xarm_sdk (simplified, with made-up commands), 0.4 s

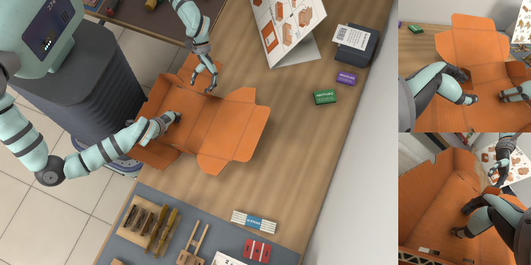R 414 -30 15, 0 0 -100, 24 97 0, 43, tips 13 12 104, 18 67 105, 3 68 105. L 464 125 79, -18 -77 -61, -95 -2 31, 40, tips 13 -12 105, 18 -65 105, 4 -64 105. Base. Camera 808 -354 1212, -23 27 -94, 90 43 -9
right.set_servo_cartesian([413.7, -30.0, 14.7, 179.7, 0.0, 166.2])
right.set_gripper_position(451)
right.move_thumb(12.8, 11.9, 104.2)
right.move_index(17.6, 66.9, 105.2)
right.move_middle(3.3, 67.6, 105.0)
left.set_servo_cartesian([464.3, 125.0, 78.6, 153.2, -46.7, -68.4])
left.set_gripper_position(421)
left.move_thumb(13.0, -11.9, 104.9)
left.move_index(17.6, -64.7, 105.5)
left.move_middle(3.5, -64.3, 105.1)
base.move(0.0, 0.0, 0.0)

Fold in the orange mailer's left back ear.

right.set_servo_cartesian([413.8, -30.4, 9.3, 180.0, 0.0, 166.0])
right.set_gripper_position(440)
right.move_thumb(12.8, 13.9, 104.1)
right.move_index(17.6, 66.3, 106.2)
right.move_middle(3.3, 70.5, 107.0)
left.set_servo_cartesian([487.7, 152.1, 94.8, 135.1, -55.3, -49.7])
left.set_gripper_position(381)
left.move_thumb(13.0, -14.3, 104.9)
left.move_index(18.1, -64.1, 105.4)
left.move_middle(3.5, -64.6, 105.0)
base.move(0.0, 0.2, 0.0)
